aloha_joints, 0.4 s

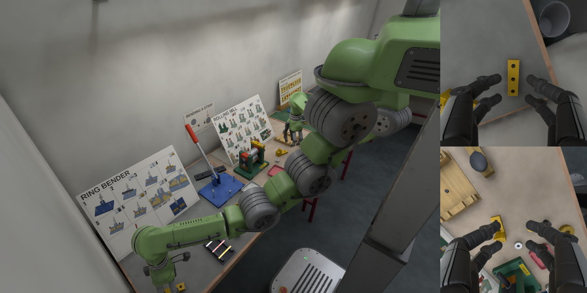R joints 15 -19 45 83 54 -141 -111, 421 -287 111, 0 0 -100, -87 49 0, 39, tips 18 -27 146, 18 27 146, -18 28 147, -18 -27 146. L joints 59 15 28 50 142 115 55, 334 619 57, 0 -1 -100, -89 46 0, 38, tips 18 27 147, 18 -27 147, -18 -27 146, -18 27 147. Torso joints 824. Base. Camera -61 698 841, 61 -55 -58, -71 -71 -7
[1.031, 0.266, 0.484, 0.876, 2.482, 2.003, 0.967, 0.30, 0.018, 0.027, 0.147, 0.018, -0.027, 0.147, -0.018, -0.027, 0.146, -0.018, 0.027, 0.147, 0.260, -0.331, 0.784, 1.454, 0.948, -2.454, -1.944, 0.31, 0.018, -0.027, 0.146, 0.018, 0.027, 0.146, -0.018, 0.028, 0.147, -0.018, -0.027, 0.146, 0.824, 0.000, 0.000, 0.000]

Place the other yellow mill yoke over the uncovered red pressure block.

[1.033, 0.275, 0.472, 0.871, 2.491, 1.982, 0.978, 0.31, 0.018, 0.027, 0.147, 0.018, -0.027, 0.147, -0.018, -0.028, 0.146, -0.018, 0.028, 0.147, 0.259, -0.331, 0.784, 1.454, 0.947, -2.454, -1.943, 0.30, 0.018, -0.028, 0.146, 0.018, 0.028, 0.146, -0.018, 0.027, 0.147, -0.018, -0.028, 0.146, 0.824, 0.000, 0.000, 0.000]
